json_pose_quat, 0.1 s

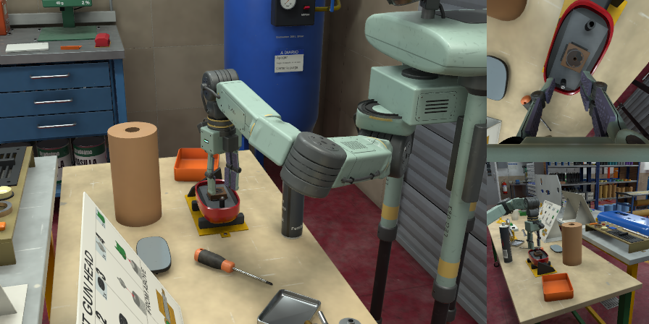R 583 -112 114, 0 0 -100, -91 -41 0, 45. Base. Camera 829 1077 690, -22 -89 -39, -97 24 1
{"arm": {"position": [0.583, -0.112, 0.114], "rotation": [0.000, -0.840, 0.543, 0.001], "gripper": 0.045}, "base": [0.000, 0.000, 0.000]}

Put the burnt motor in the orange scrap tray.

{"arm": {"position": [0.585, -0.129, 0.110], "rotation": [0.000, -0.789, 0.614, 0.001], "gripper": 0.057}}
